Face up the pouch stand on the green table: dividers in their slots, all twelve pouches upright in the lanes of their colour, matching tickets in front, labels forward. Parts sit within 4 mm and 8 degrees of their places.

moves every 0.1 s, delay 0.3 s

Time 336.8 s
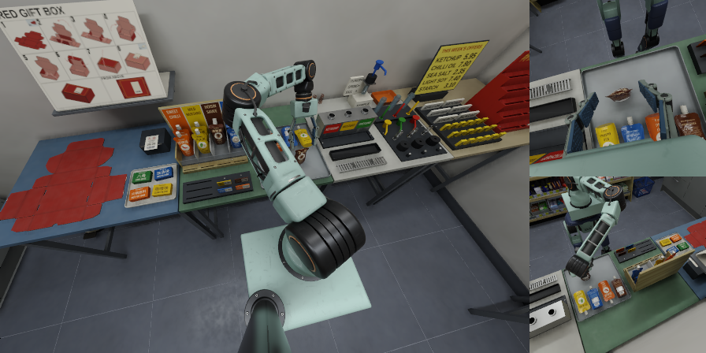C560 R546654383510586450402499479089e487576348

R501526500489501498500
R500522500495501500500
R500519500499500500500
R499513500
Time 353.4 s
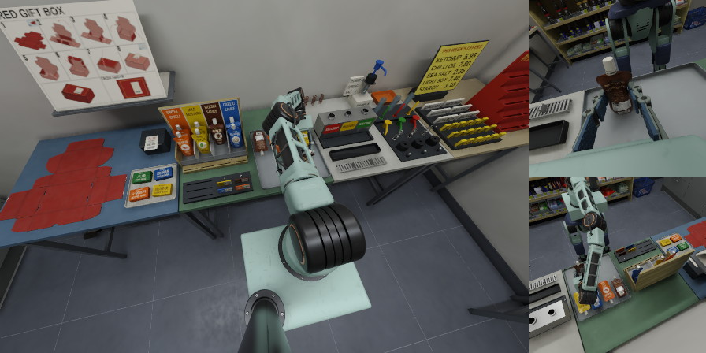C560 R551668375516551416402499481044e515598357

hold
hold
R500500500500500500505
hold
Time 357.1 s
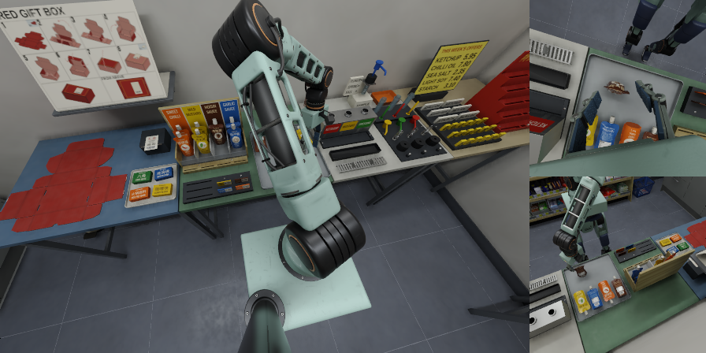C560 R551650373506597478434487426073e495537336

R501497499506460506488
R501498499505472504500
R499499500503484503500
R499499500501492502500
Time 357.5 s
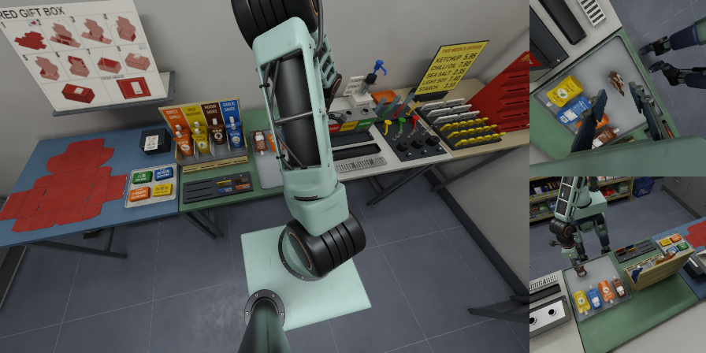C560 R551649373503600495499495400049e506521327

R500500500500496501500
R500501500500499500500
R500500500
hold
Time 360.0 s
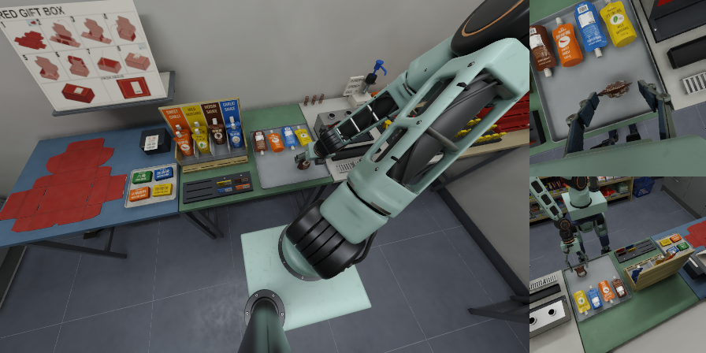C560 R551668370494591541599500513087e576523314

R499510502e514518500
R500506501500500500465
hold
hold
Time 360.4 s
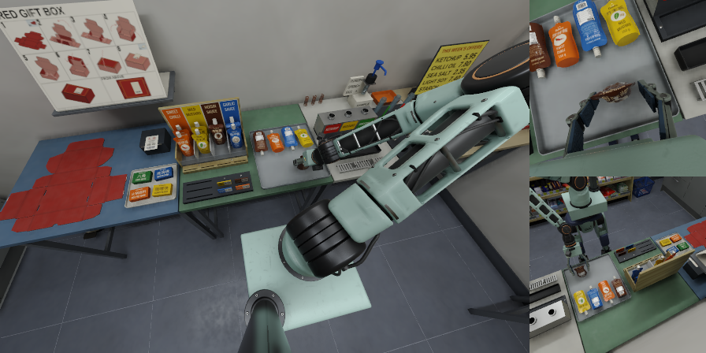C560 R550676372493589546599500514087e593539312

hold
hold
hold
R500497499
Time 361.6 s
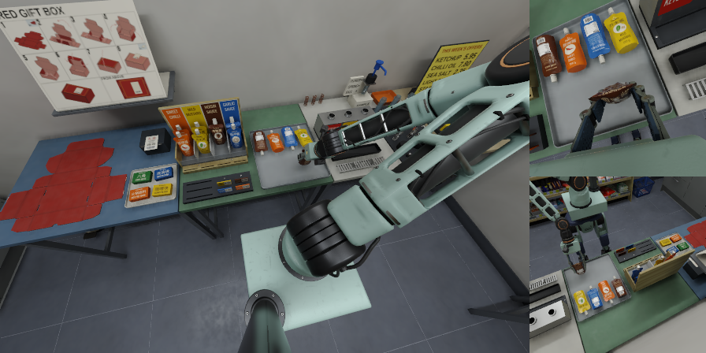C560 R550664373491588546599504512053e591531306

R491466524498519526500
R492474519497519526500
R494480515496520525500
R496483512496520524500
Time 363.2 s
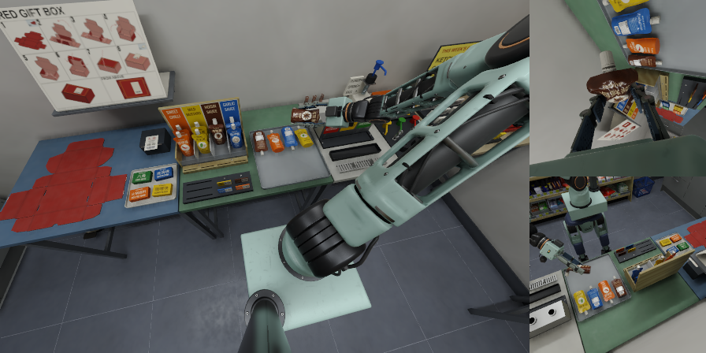C560 R541627397429550551489563423053e584523306

R501501500495500519500
R501499500497500512500
R500499500
hold
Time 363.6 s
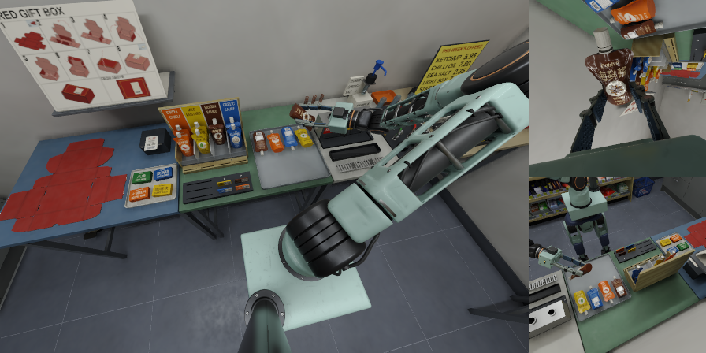C560 R541627398415525546466540415053e593538312

hold
hold
hold
hold
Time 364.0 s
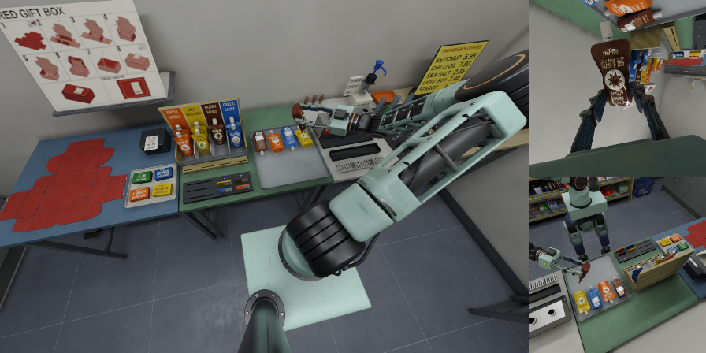C560 R541626398413520546463536414053e596543313

hold
hold
R501501498500499500500
R503502496499499501500
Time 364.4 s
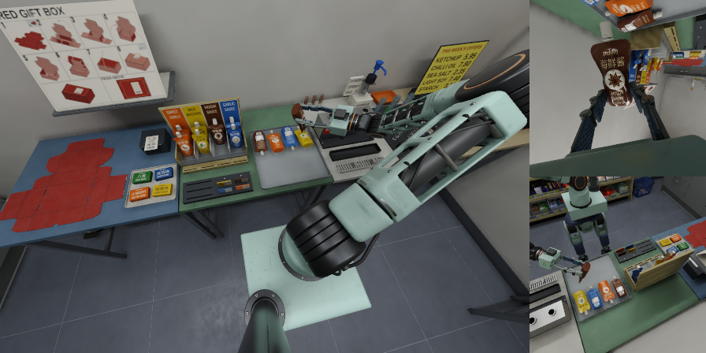C560 R541626398413520546463536414053e596543313

R506504493497499501500e504503497
R508506489495498501500
R510507486495497502500
R511508484494497502500
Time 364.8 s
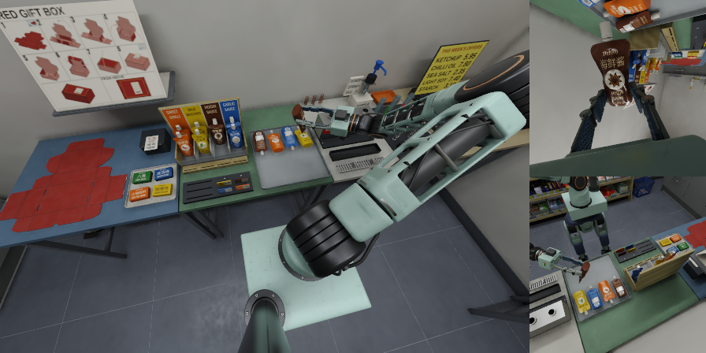C560 R542627397413520545464535414053e596543313

R512509484494497502500
R512509483494497502500
R511509483494497502500
R512509484493497502500
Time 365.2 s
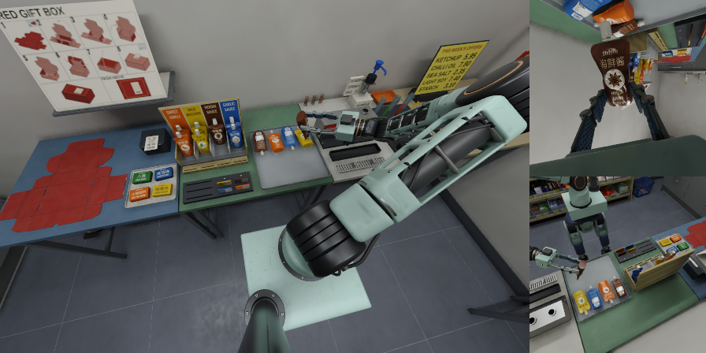C560 R547631391411522539467527410053e597545312

R512509484494497501500
R511509484494497501500
R512509483494497502500e505508498
R512509483494497502500e506510498
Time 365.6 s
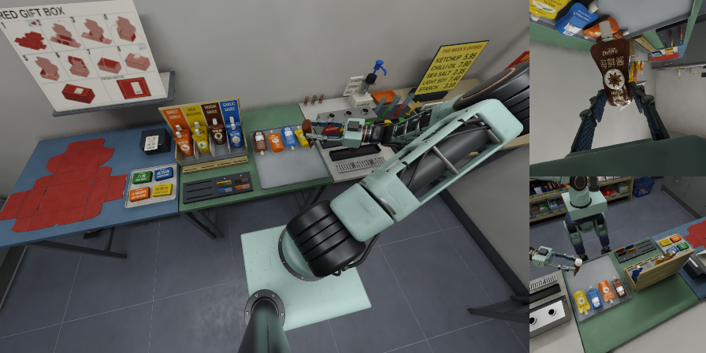C560 R552635384408522533470517406053e599547313

R511509485494497502500e505510500
R510510486494496502500
R508512488495496501500
R506513492497496500500
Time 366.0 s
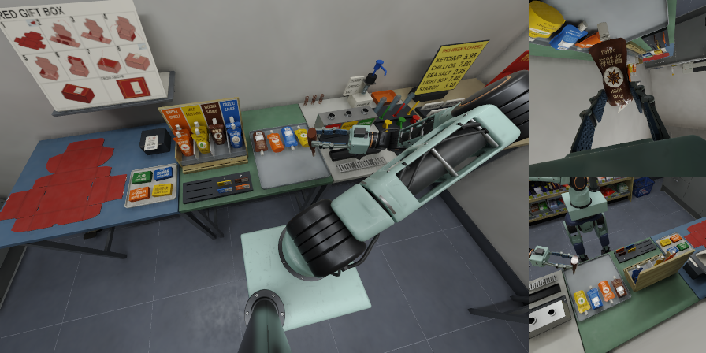C560 R557638376407523527474507404052e600550312

R503515496498495500500
R501517499499494500500
R500517500500495499500
R499516500500495498500
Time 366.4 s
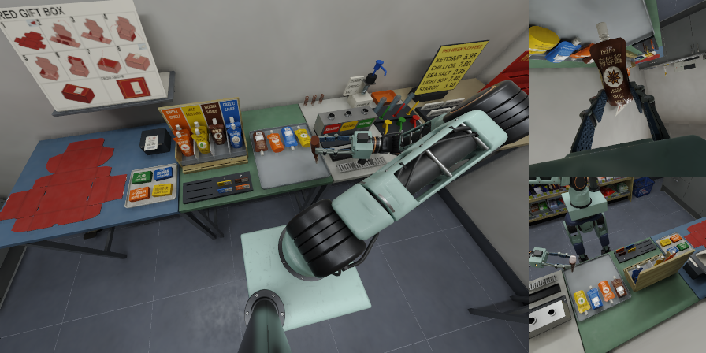C560 R561644372405523520480501402052e602555314

R497515501500496497500
R494515502499497495500
R490513501499498492500e494492505
R488511501499499490500
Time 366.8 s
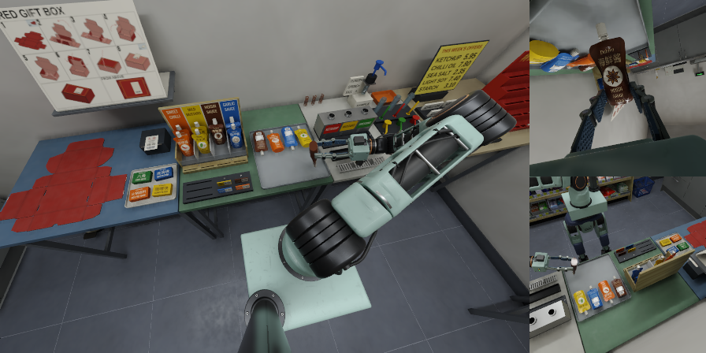C560 R561651372404525512488500401052e601562319

R487510501499500489500
R486511501499500488500
R485511502499500486500
R484511502498500485500
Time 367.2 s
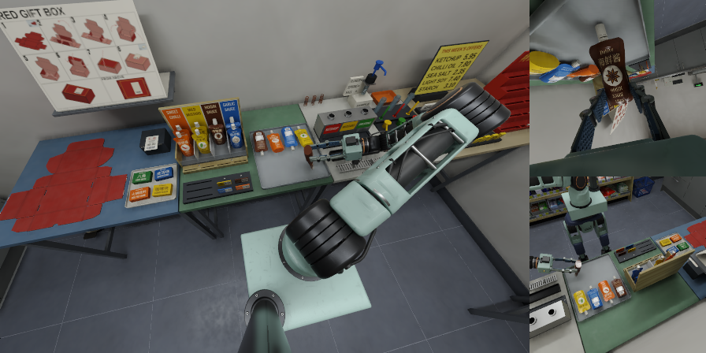C560 R556658373407537509491500400052e599560322

R485512502498500486500
R485512501498500485500
R485512501499500485500
R485511502499500485500e477481506
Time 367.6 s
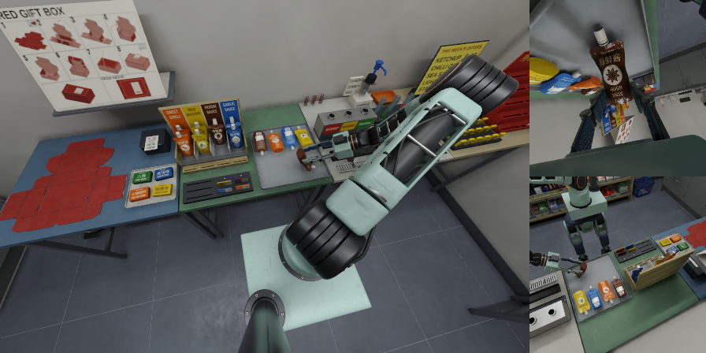C560 R549663373417556508491500400053e591550325

R485512502498500485500e475482507
R485512501498500484500
R486512501498500484500
R487511501498500485500
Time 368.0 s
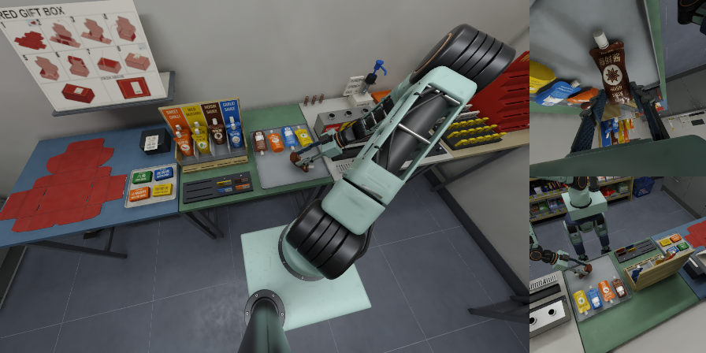C560 R542668374432573506491500400053e581541328

R488510501499500486500
R488509502499500486500e458490513
R489509501498500487500
R490508501499500487500
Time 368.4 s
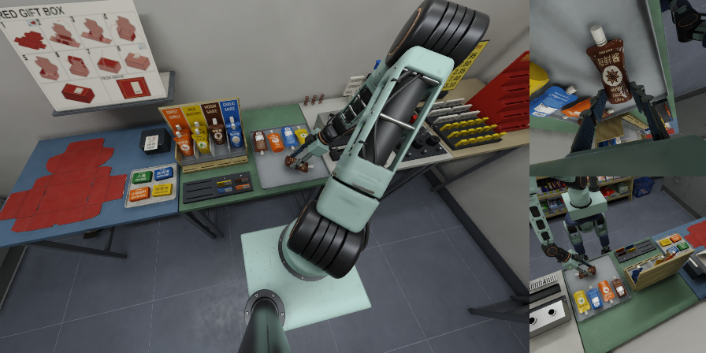C560 R536674374451587504491499400052e567534333

R492507501499500488500
R493507501499500490500
R494507500499500492500e466501507
R496506500499500494500
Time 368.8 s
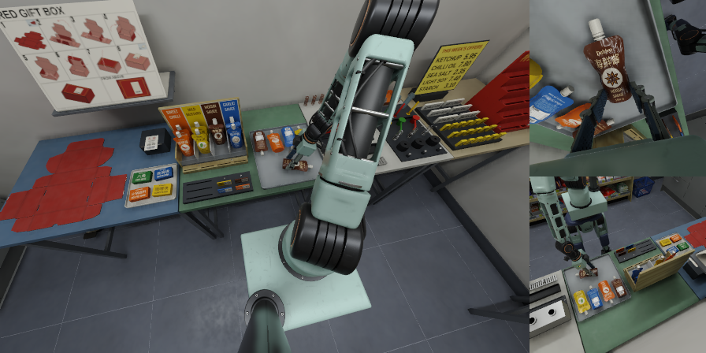C560 R532678374469595502491499400052e550531337

R496504500499499496500
R498503500499500498500
R498503500500500499500
hold
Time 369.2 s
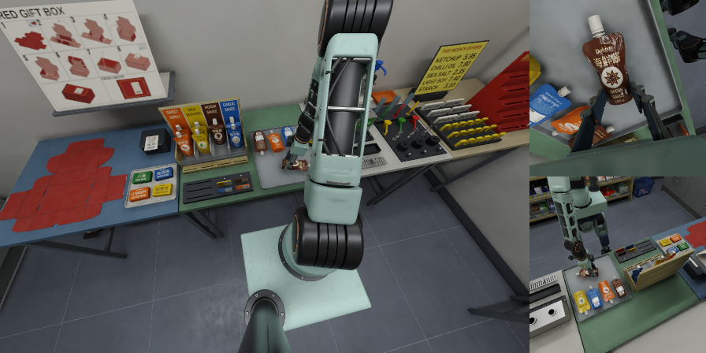C560 R530680375481598501491499400052e536530340

hold
R499502499
hold
hold
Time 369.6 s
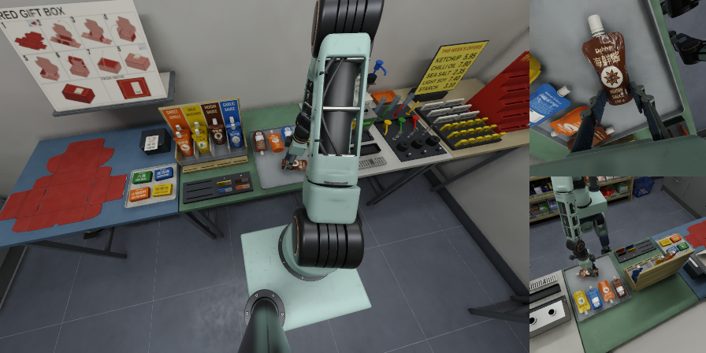C560 R530680375483598501491499400052e533531341

R499502500500500501504
R499501500500500501512
R499500500
R499498500499500500505
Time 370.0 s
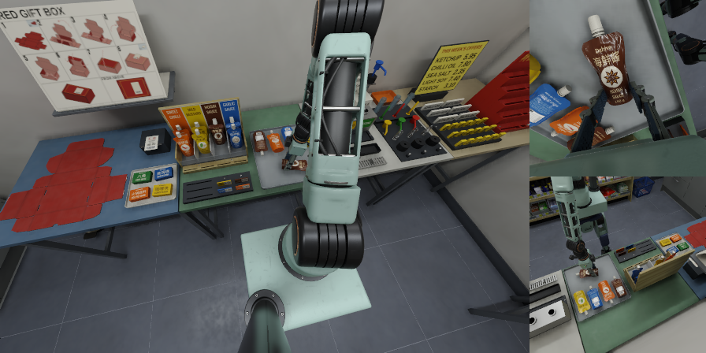C560 R530680375483598501491499400053e533531340

R501493500
R503488500
R508485499501500501500
R513482498501500502489
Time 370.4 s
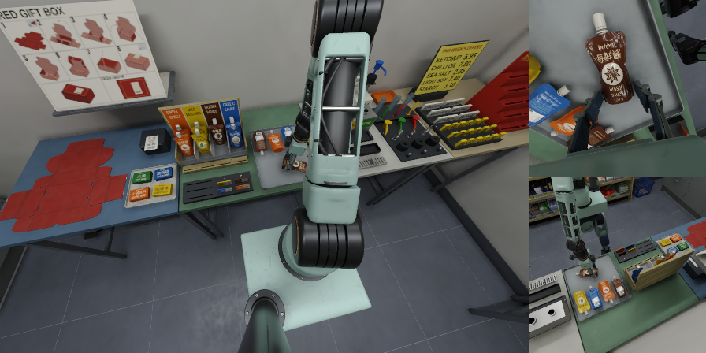C560 R530680374482598500491499400069e533530340

R522484497500500504500
R530488497500500506481
R535491497501500508500
R536492497501500508489
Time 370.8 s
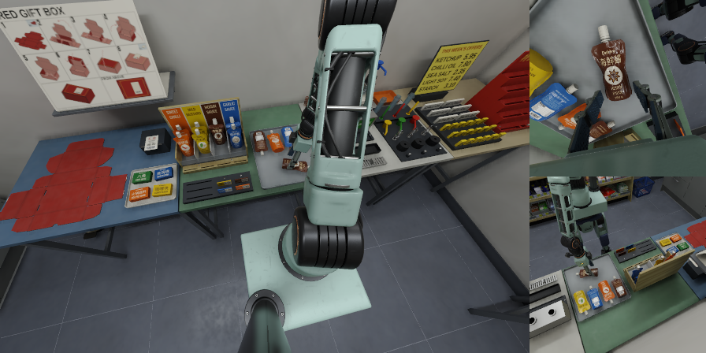C560 R534673374480598501491500400064e534526336

R536493496500500508500e535504493
R533493496500500507493e533506493
R525495497501500505500e522504495
R514497499501500503500
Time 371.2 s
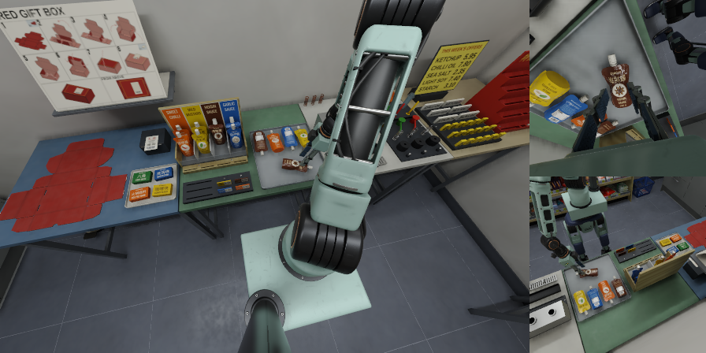C560 R549668373469595502490499400039e548525333

R507499500500500502500
R504500500
hold
hold
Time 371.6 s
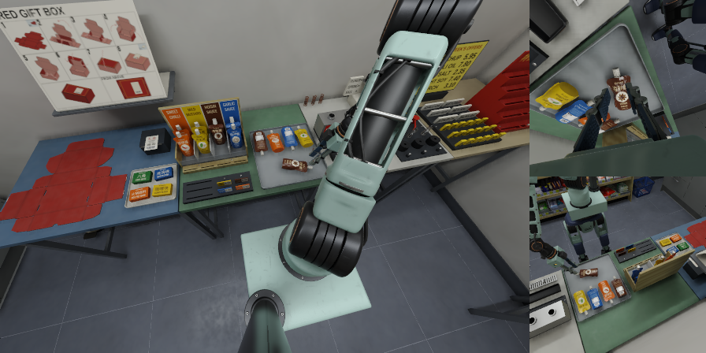C560 R559666372462592503490500400036e559527331

hold
R504506498501501504496
R508513497501502508492
R512519497501502511500
R510521497502502512500
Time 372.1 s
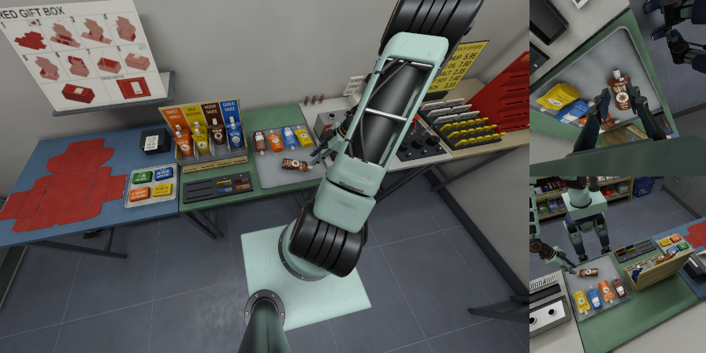C560 R559666372462592503491499400036e559527331

R503522498502502509500
R495520500501501504500
R492517501
R493512501
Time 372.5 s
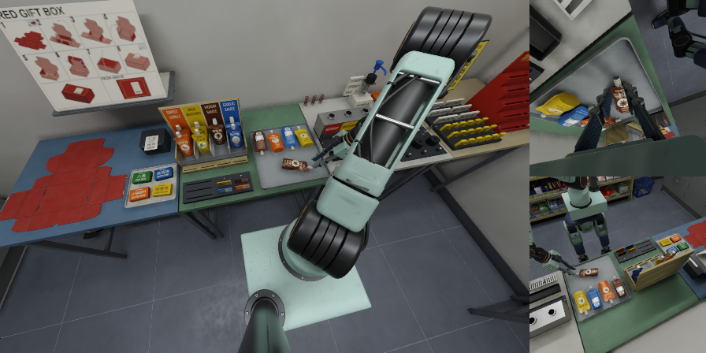C560 R563674370448585506488499401028e572538332

R495507501e502504501
R496505500e503503500
hold
hold
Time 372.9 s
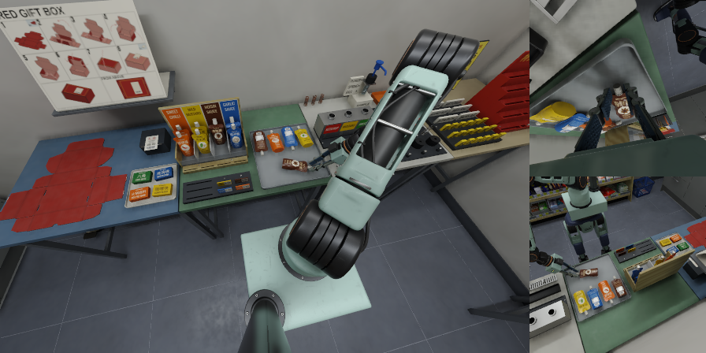C560 R561681371445583507487500401028e575544335

hold
R500500501500500500490
R500500501500500500490
R500500500500500500490
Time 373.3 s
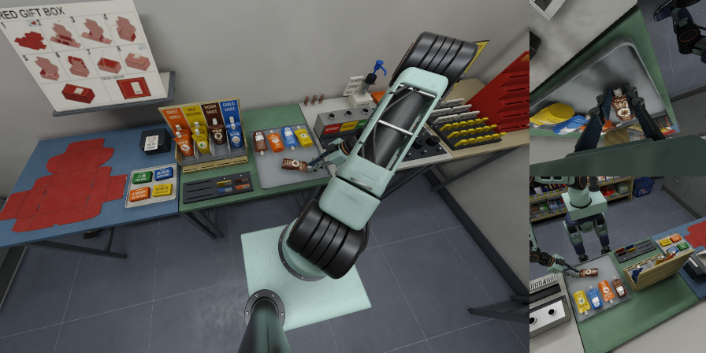C560 R560682371445583507487500401028e576545335

R500500500500500500493
hold
R500500500
R500500500500500500497
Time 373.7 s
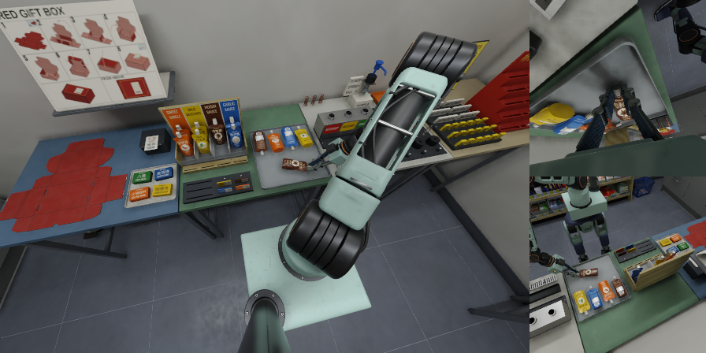C560 R560682371445583507487500401016e576545335

hold
R500501500500500500497
hold
R500501500
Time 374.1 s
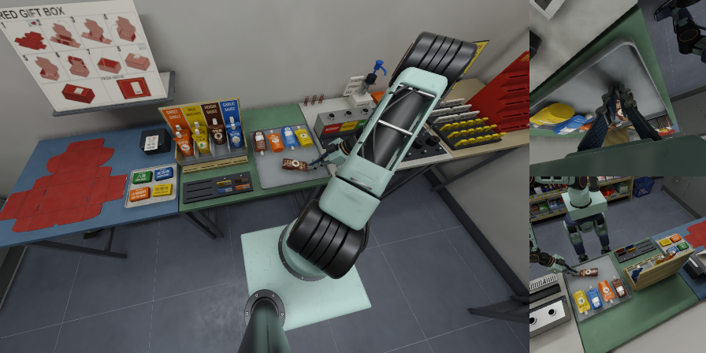C560 R560682371445583507487500401008e576545335

hold
hold
hold
hold
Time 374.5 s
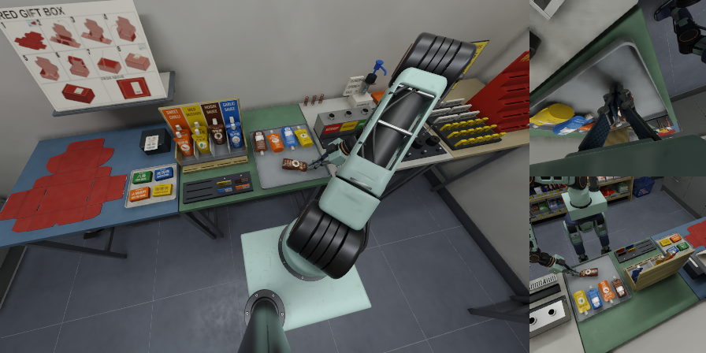C560 R560683371445583507487500401001e576545335

hold
hold
hold
hold
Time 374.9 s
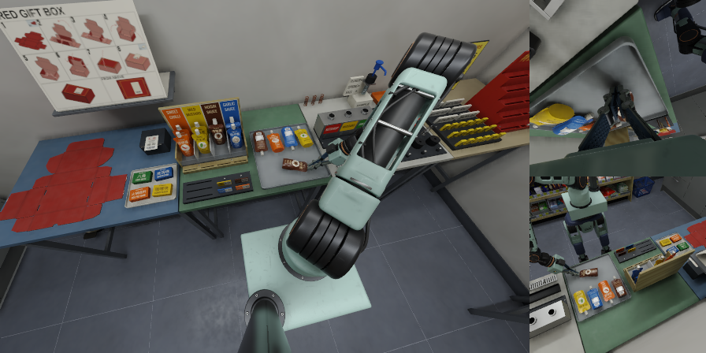C560 R560683371445583507487500401001e576545335

hold
hold
hold
hold
hold
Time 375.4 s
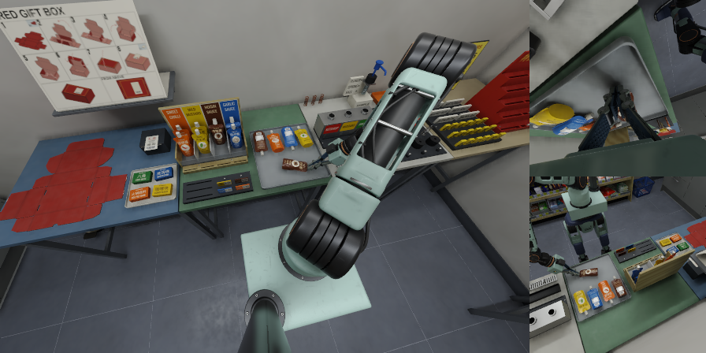C560 R560683371445583507487500401001e576545335

hold
hold
R500498500500500498500
R500496500499500496500
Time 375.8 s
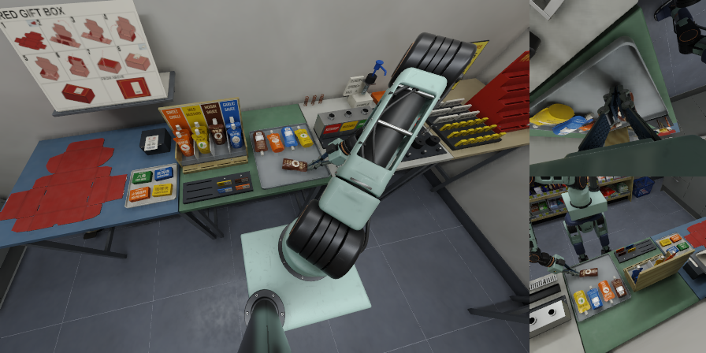C560 R560683371445583507487500401001e576545335

R500493500499500494500
R500491499499500492500
R500488500499500489500
R499486500498500486500
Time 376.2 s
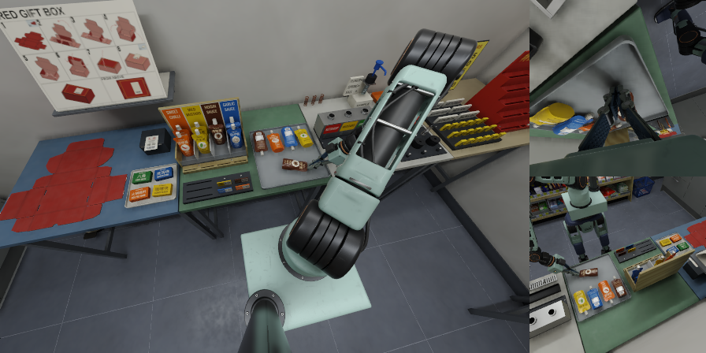C560 R560682371447585507487500401001e574543335

R498484500497500484500
R496482500497500483500
R495482500497500481500
R494482500496500481500e434484499
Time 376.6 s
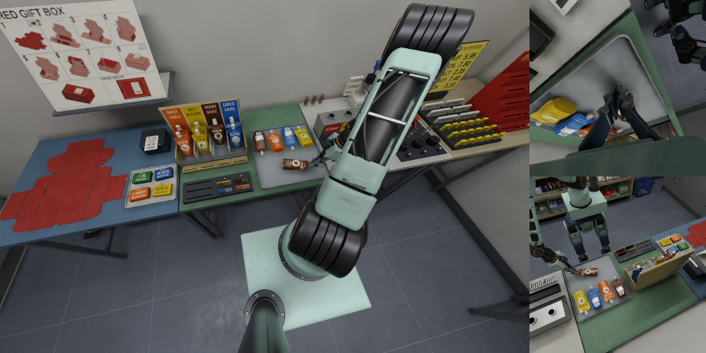C560 R560677371462592505487500401001e563534335

R492480501496500481500e429488497
R491480502497500481500
R489480502497500481500
R487481501496500481500
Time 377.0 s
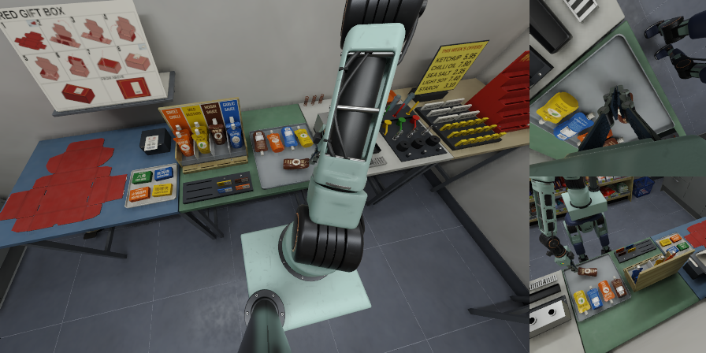C560 R558669370489599501486499401001e539524334

R485483502497500481500
R483484503497500482500e427521484
R480485503497500483500e428528482
R478487503497500484500e435532480
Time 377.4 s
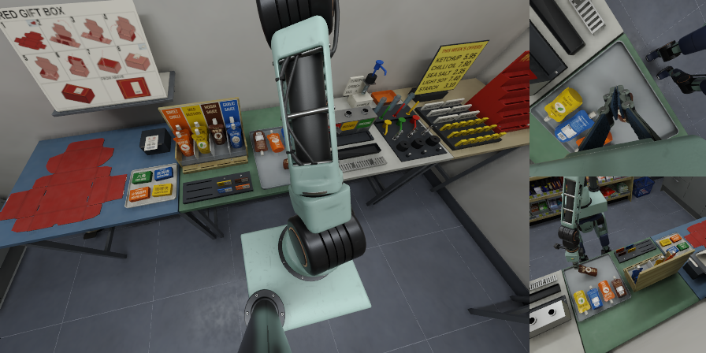C560 R554660371517598496486499401001e509522330

R477489504498499485500e441536479
R476491504498499486500e449538479
R476494503498500488500e458537481
R477496503498500490500e465537483
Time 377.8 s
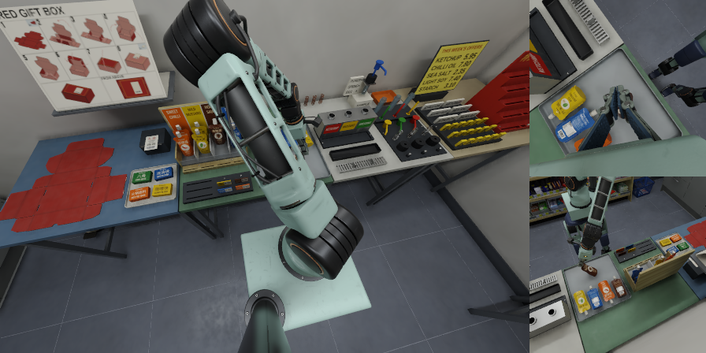C560 R546653372542591492485499401001e479533322

R483498502499500493500e477528488
R489499501499500496500e486519492
R495499501499500498500e493509496
R498500500
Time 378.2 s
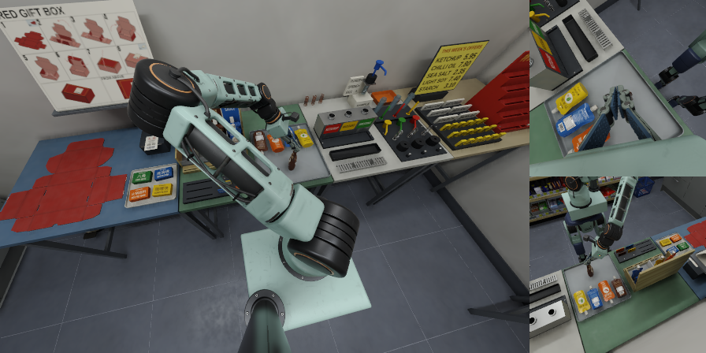C560 R536650374558581491486499401001e460549313

hold
hold
hold
hold
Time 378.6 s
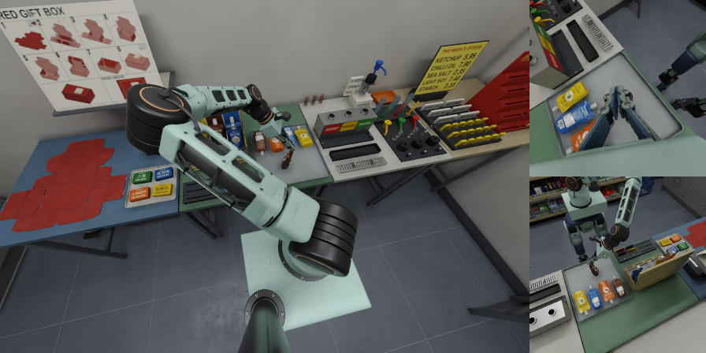C560 R533650374561578490485499401001e456554311

hold
hold
hold
hold
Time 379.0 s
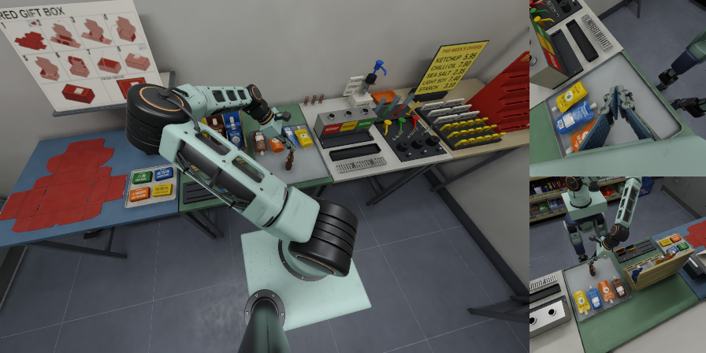C560 R533650374561578490485498401001e456554311

hold
hold
hold
hold
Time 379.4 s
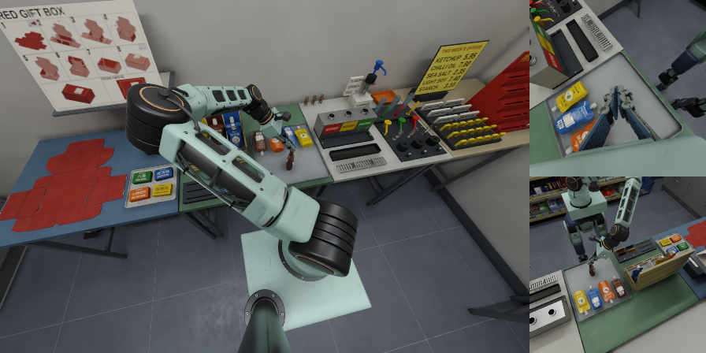C560 R533650374561578490485498401001e456554311

hold
hold
hold
hold
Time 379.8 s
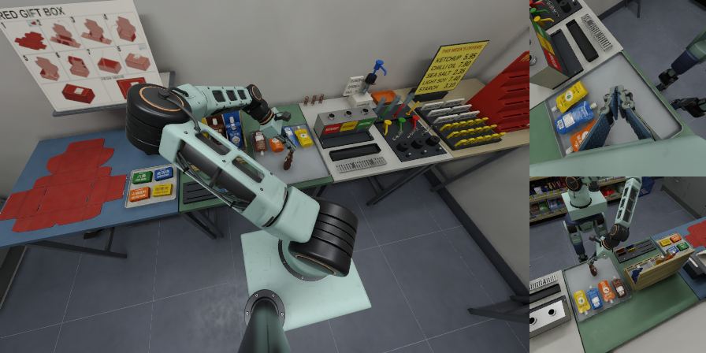C560 R533650374561578490485498401001e456554311

hold
hold
hold
hold
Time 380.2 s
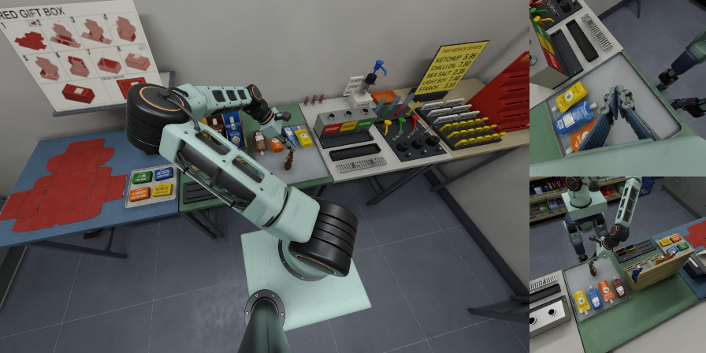C560 R533650374561578490485498401001e456554311

hold
R500500500500500498500
R500500500500500496500e491518496
R499500501499500492500e485530492
